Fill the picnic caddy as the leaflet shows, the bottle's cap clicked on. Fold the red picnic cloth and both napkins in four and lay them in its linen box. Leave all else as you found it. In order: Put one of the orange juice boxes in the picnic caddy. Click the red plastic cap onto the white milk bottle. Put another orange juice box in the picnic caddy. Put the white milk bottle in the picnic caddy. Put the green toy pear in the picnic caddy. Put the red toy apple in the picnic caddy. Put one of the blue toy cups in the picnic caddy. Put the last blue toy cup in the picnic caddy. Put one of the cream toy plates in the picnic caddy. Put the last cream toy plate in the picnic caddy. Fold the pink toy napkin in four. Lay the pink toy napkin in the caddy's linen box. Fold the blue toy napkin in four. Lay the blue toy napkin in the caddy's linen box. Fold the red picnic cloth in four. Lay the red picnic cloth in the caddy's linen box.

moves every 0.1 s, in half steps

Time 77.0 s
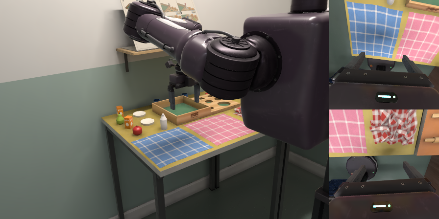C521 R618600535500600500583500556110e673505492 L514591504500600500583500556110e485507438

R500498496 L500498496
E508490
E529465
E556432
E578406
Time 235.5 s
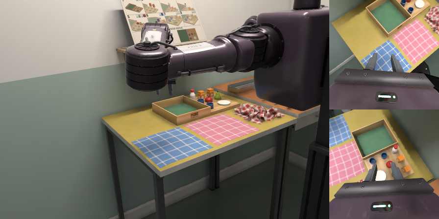C521 R567584609439579494483495598041e669519566 L496579511509583555597505477040e487528399

R506514447509472494500 L528514523496534510500
R506514447510472492500 L528516523497532512500
R505514448510474492500 L527516522497532512500
R505514448509474494500 L527514522498534511500
R505514448510472495500 L528514523498534511500
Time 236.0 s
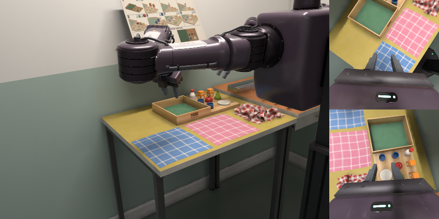C521 R568588597446583487460488591041e670517566 L502584517516586549585513450040e482527411

R505514448512472493500e490486501 L528516523498532511500
R506514447510474492500e490484501 L527516522498532511500
R505514448509474494500 L524516522498534511500
R506514449509472494500 L525514523495534511500
R506514449510472492500 L527514522495534511500
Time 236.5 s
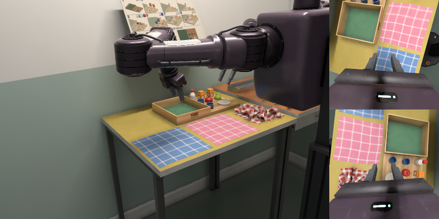C521 R569592581457588482435483574041e668515566 L510589525522590539560519422040e478526426

R506514449510474492500 L527516522498532511500e497486557
R505514448509474494500 L525516521498532511500e498490558
R505514448510472495500 L524512522498534511500e501492562
R505514448512472493500 L525516523498534511500e504492564
R506514449510474492500 L524516522497532512500e503498562
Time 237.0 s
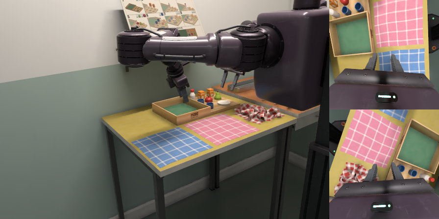C521 R570597567468593481417482552041e664512566 L516594532524593529530521407040e477523441

R505512451509474494500 L525514521497532512500e508494562
R505514451509472494500 L527514522498534511500
R506514449510472492497 L524514522498534511500
R505512448512474493500 L524516522498532511500
R505514451510474495500e464486501 L524516522497532512500
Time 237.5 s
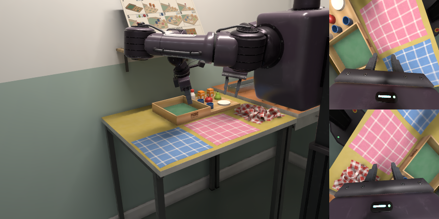C521 R571600555478596483406484530041e657510567 L522598538522596519500520402040e480522457

R505514451509472494500 L522516521497534512500
R505514451510474492500 L523514524498534511500
R505514451510474492500 L524514522498532511500
R505514451510474495500 L522514521498532511500
R503514450510472495500 L521514523497534512500
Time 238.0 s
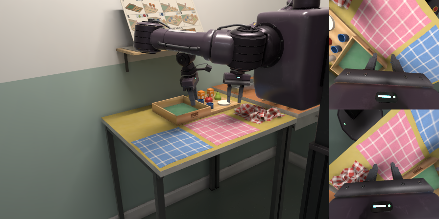C521 R572605541489599489401489501038e646507566 L529603545516598509464515408040e487520473

R503512450510472492500 L523514524497534512500
R505512451510474492500 L523514524498532511500
R504514453510474495500 L522516521498532511500e543488551
R505514451509472494500e443492485 L522516521498534511500e547484549
R504514453509474494500 L523514524498534511500
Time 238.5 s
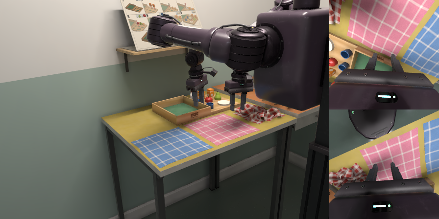C521 R573609527497600496404496474038e631505563 L535608552507600502434506425040e498517487

R499522457508478495500 L521514523498532511500
R494532461504480498500 L521518523498532511500
R491538466501484498500 L522532526498526506500
R489542469500486500500 L523548527501520503500
R489544472500486500500 L523554527502518501500
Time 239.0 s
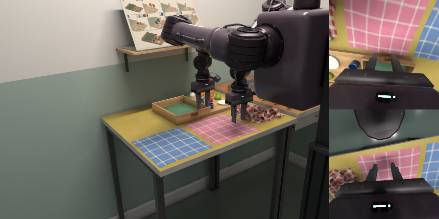C521 R571619517500600500410500456038e617510560 L540616559500600500416500445040e510519498

R492544476502488501500 L521554523500516500500
R495546485 L513554513500510500500
R500544493 L505552503
R501526498 L501532498
L500510496
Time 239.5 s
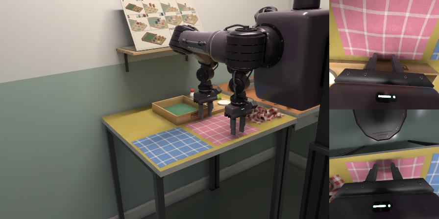C521 R570630514500600500412500452038e611518558 L543630563500600499412500452040e516527502

hold
hold
hold
hold
R498500499
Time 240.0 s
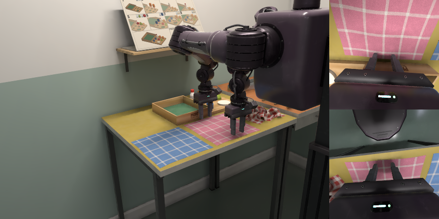C521 R570630514500600500412500452038e611518558 L543630563500600500412500452040e516527502

R497500498 L501498498
hold
hold
hold
R503508499e498500499 L501506498
R506514499 L499514497
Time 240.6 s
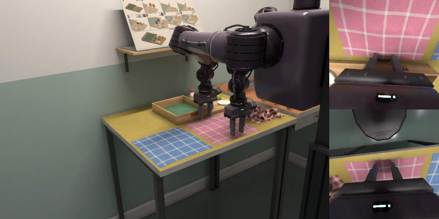C521 R570631514500600500412500452038e610518558 L543631563500600500412500452040e516528502

R503510499 L499512497
R501506498 L501506498
R501506498 L501504498
R501506498 L499504497
hold
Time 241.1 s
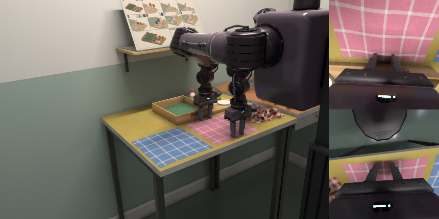C521 R570633514500600500412500452038e609519558 L543633563500600500412500452040e516529502

L499502497500500500497
L499502497500500500496
L499502497500500500508
hold
hold
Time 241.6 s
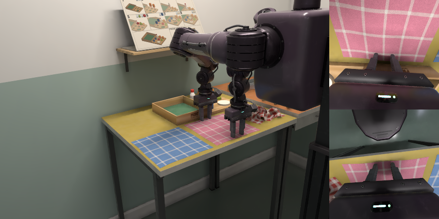C521 R570633514500600500412500452038e609519558 L543633563500600500412500452036e516529502

hold
hold
hold
R501502498500500500496 L501502498500500500496
hold
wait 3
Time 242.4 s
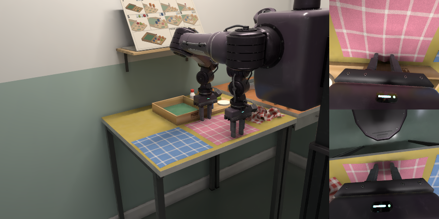C521 R570633514500600500412500452034e610519558 L543633563500600500412500452034e516529502

L499502497
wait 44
R501502498500500500495 L499502497500500500495
hold
hold
hold
hold
hold
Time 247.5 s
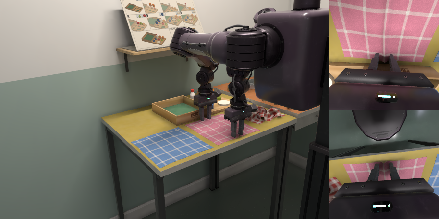C521 R570633514500600500412500452029e610519558 L543633563500600500412500452029e516529502

R501502498500500500496 L501502498500500500496
hold
R501502498500500500497 L501502498500500500497
R501502498500500500490
R501502498500500500497 L499502497500500500497
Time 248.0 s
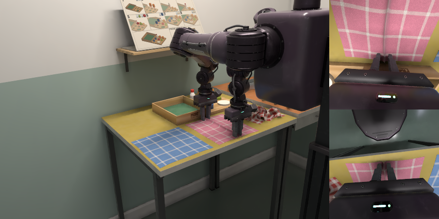C521 R570633514500600500412500452015e610519558 L543633563500600500412500452019e516529502

R501502498500500500505
hold
hold
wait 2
R501502498500500500496 L499502497500500500497
L499502497500500500497
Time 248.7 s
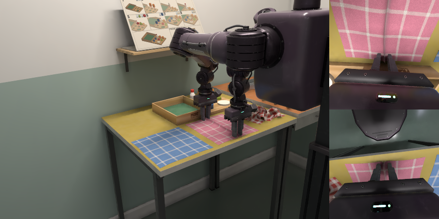C521 R570633514500600500412500452020e610519558 L543633563500600500412500452019e516529502

L499502497500498500497
L501502498500498500497
R501502498500500500497
hold
R503502499500500500497 L501502498500500500497
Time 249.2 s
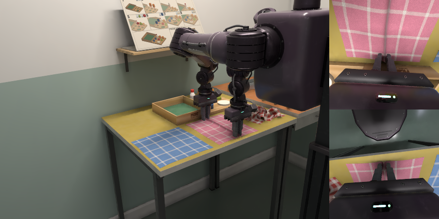C521 R570633514500600500412500452013e610519558 L543633563500600500413500452014e516529502

hold
R501502498
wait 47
R501502498500500500497 L499502497500500500497
L499502497500500500504
hold
hold
hold
hold
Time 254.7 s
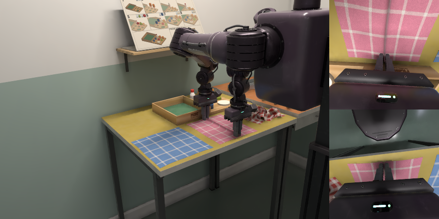C521 R570633514500600500412500452005e610519558 L543633563501600500412500452006e516529502

R501502498500500500495 L499502497500500500490
hold
hold
hold
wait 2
R503492499 L501490498
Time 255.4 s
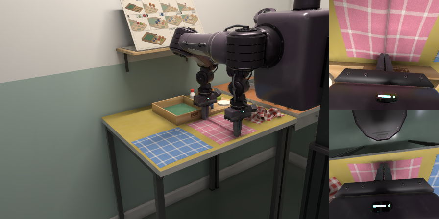C521 R570633514500600500412500452002e610519558 L543633563501600500412501452002e516529502

R503480499 L501478498
R502468497 L501466498
R502460497 L502462497
R500460496 L499460497
R501460498 L499460497e503470499
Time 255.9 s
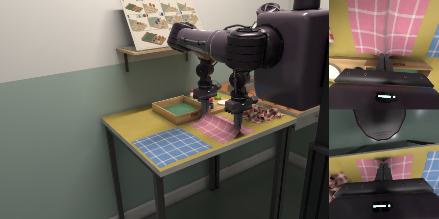C521 R570623514500600500412500452002e612514558 L543623563501600500412501452002e514525501

R501460498 L501460498e501472498
R501460498 L503460499
R501462498 L501460498
R501462498 L501460498
R504462500 L504462500
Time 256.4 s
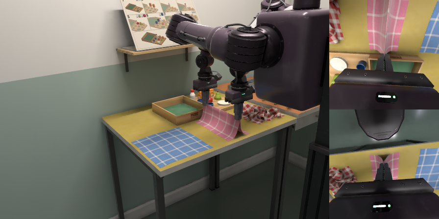C521 R570613514500600500412500452002e616507558 L543613563501600500413500452002e513517500

R509464501 L508464503
R512466503e524476503 L512464503
R513468506e523476501 L514468504
R519476507 L521476508e523480508
R526484512 L526484512e537482516
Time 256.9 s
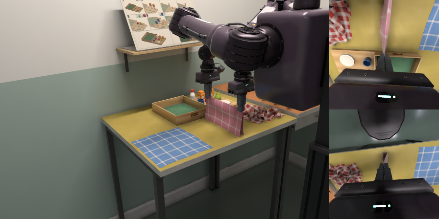C521 R574605516500600500412500452002e622501559 L547605565501600500412500452002e516512501

R531488515 L529486514e537490516
R531490515 L531488515
R526494512 L526494512
R521498508 L519498507
R511500502 L510498504
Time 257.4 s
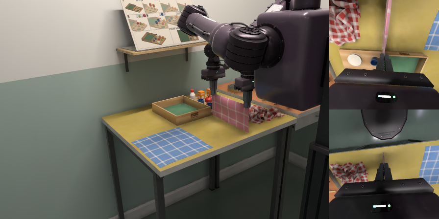C521 R581603520500600500412500452002e631500561 L554603569501600500412500452002e524511504

hold
hold
R499498497
hold
hold
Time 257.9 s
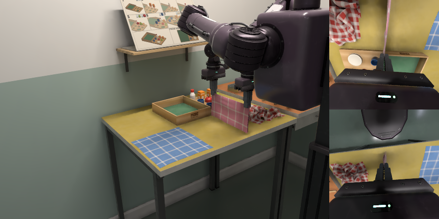C521 R581603520500600500412500452002e632500561 L554603569501600500412500452002e524511504

L499500497
L498500496
hold
hold
hold
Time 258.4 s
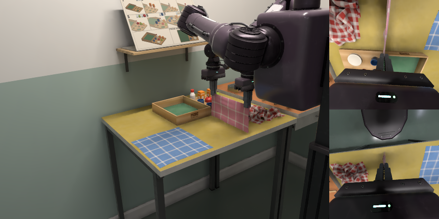C521 R581603520500600500412500452002e632500561 L554603569501600500412500452002e524511504

hold
hold
hold
hold
hold
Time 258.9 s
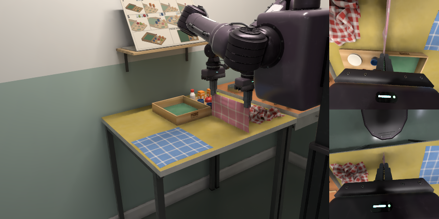C521 R581603520500600500412500452002e632500561 L554603569501600500412500452002e524511504

R491508492 L489506491
R480514487 L478514486
R475516484 L475518484
R475518484 L475518484
R475518484 L475518484
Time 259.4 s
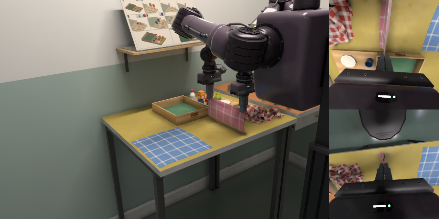C521 R576607518500600500412500452002e624502560 L549607566501600500412500452002e519512502

R475518484 L475518484
R475520484 L475518484
R475520484 L473518483
R474520481 L473520483
R473520483 L473520483
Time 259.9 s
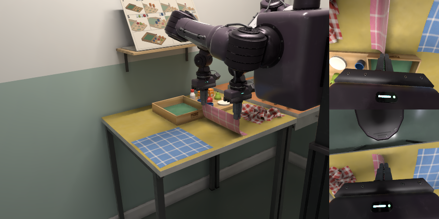C521 R568613513500600500412500452002e615507558 L540613562501600500412500452002e513515499

R475520484e470512488 L475520484
R476520485e471512486 L476520485
R476522485e473516487 L478522486
R477522483 L478522486
R476522485 L476522485
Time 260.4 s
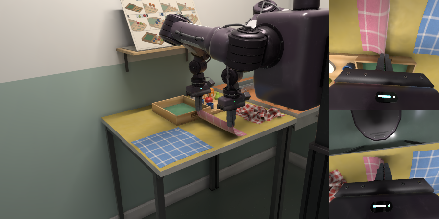C521 R561620509500600500412500452002e606511554 L534619558501600500412500452002e508517496

R476522485 L476522485
R479522484 L476522485
R478522486 L476520485
R480520487 L480520487
R483518486 L481518488
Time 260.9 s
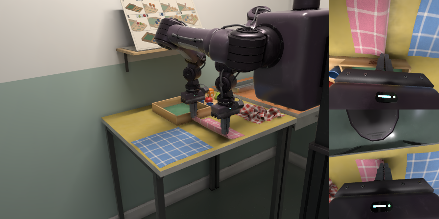C521 R554626506500600500412500452002e599516549 L527626554501600500413501452002e504520493

R483516486 L481516488
R483516489 L481516488
R483518489 L483518489
R483518489 L484516488
R484514488 L484514488
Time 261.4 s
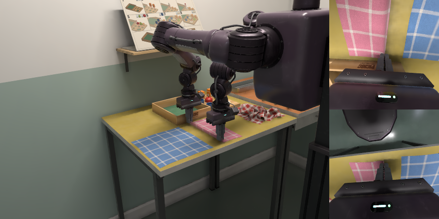C521 R549631503500600500412500452002e594521545 L522631551501600500413501452002e501523491

R488508490 L487510491
R494504494 L493504496
hold
hold
hold
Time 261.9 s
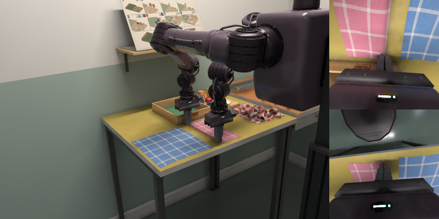C521 R547632502500600500412500452002e593522544 L520632550501600500412501452002e500523490

hold
L503498499
R504500498 L504498500
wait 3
R503498499500500500534 L503498499502500501534
hold
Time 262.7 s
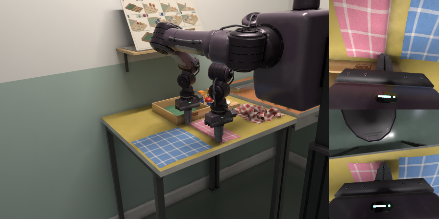C521 R548632502500600500412500452002e593522544 L520632551500600500412501452002e500523490

hold
hold
R502500501
hold
R499494497 L499496497
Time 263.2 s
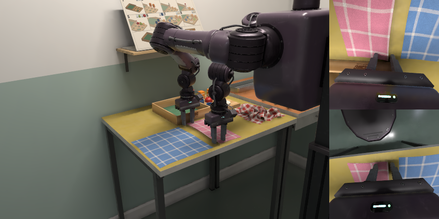C521 R548632502500600500412500452036e593522544 L520632551500600500412501452036e500523490

R496486495 L496488495e505486503
R493474496 L493472493e501478498
R493460496 L493458493e495480492
R496462495 L495462492
R499480497 L499480494
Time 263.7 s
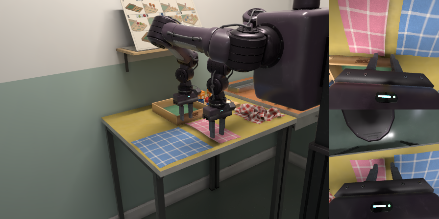C521 R546625500500600500412500452036e593518543 L518625549500600501412501452036e498518487

L501494498
hold
hold
hold
R518494509497514501500 L499494487498488499500
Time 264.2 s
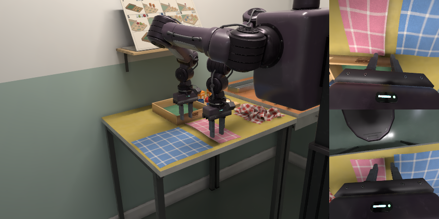C521 R546624501500600500412500453036e593518543 L518624549501600500413501451036e498517487

R532488520496526500503 L493488477497474498503
R538486526496530500500 L493484474497468498500
R538486526496532500504 L493484474497468498500
R536486525496532500500e544494535 L491486473498468496500
R536486525494532498500 L491486473498468496505
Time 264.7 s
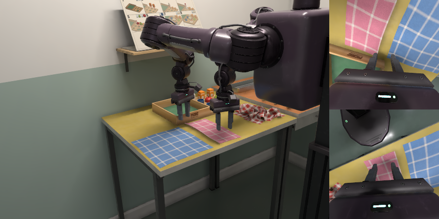C521 R555621508500600495402499482040e604517553 L515620542504600498432501427041e492517481

R536486525494530498500 L492486471495468497500
R536486525496530500500 L493486474495470497500
R538486526497532498500 L495486475497470498500
R533486526497532498503 L495486475497468498500
R515492524496530500500 L507490478498468496500
